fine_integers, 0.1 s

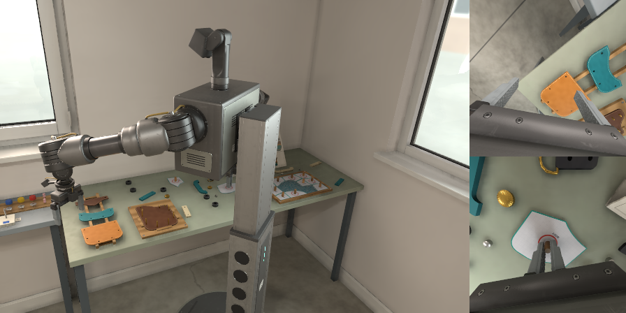R 189 -467 23, 0 0 -100, 5 -100 0, 11. L 577 259 132, 0 0 -100, 0 -100 0, 110. Base. Camera -482 1143 970, 34 -85 -41, -92 -39 5
18935,-46659,2256,31395,820,26,1142,57707,25891,13184,31412,6,-14,11000,0,0,0

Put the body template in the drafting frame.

18944,-46666,2641,31384,827,47,0,57708,25869,13192,31411,6,-9,11000,2,-11,2
